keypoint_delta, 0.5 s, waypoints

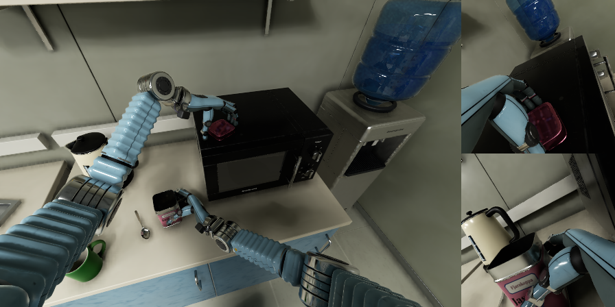R -216 639 353, -90 37 -21, -23 -1 97, 75, tips 17 44 129, 25 135 128, 6 136 127, -11 137 123, -27 133 106. L -35 400 523, 7 99 -8, -76 0 -65, 108, tips 16 -28 127, 25 -151 128, 6 -153 127, -12 -154 123, -28 -155 104. Camera 691, 0 71 71, 100 0 0

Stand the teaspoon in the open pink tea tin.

R500501500496499514503501485t500516500i499482500m500490500r500495500l500500500 L499466501503499502497499496t500503499i500498499m500499500r500500500l500500500
